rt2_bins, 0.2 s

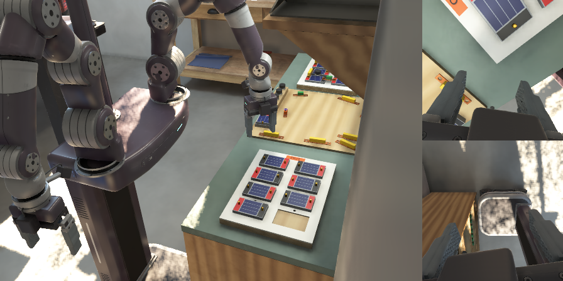R 101 -422 158, 0 1 -100, -99 -17 0, 94. L 355 238 94, 1 -1 -100, -78 -63 0, 69. Base. Camera 680 -792 782, -37 75 -56, 91 40 -7

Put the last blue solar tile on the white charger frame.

0 128 128 128 128 128 128 0 118 172 126 128 129 92 68 128 128 128
